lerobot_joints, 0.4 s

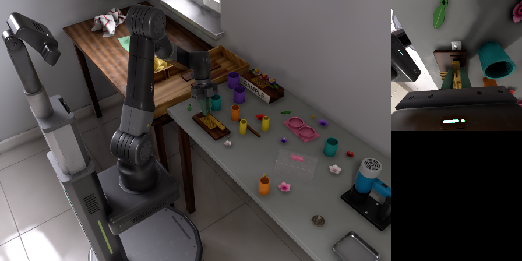R joints -28 33 100 -15 63 126, 445 74 39, -12 -33 -94, 99 -1 -13, 16. Torso joints 351. Base. Camera -240 -916 1068, 39 62 -69, 82 -57 -5
{"j1.pos": -28.0, "j2.pos": 33.1, "j3.pos": 100.1, "j4.pos": -15.2, "j5.pos": 63.3, "j6.pos": 126.3, "grip.pos": 14, "t1.pos": 351.5, "forward.pos": 0.0, "left.pos": 0.0, "turn_left.pos": 0.0}

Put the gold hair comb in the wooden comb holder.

{"j1.pos": -28.2, "j2.pos": 33.8, "j3.pos": 100.1, "j4.pos": -15.5, "j5.pos": 62.3, "j6.pos": 126.8, "grip.pos": 9, "t1.pos": 351.5, "forward.pos": -0.1, "left.pos": -0.2, "turn_left.pos": 0.0}
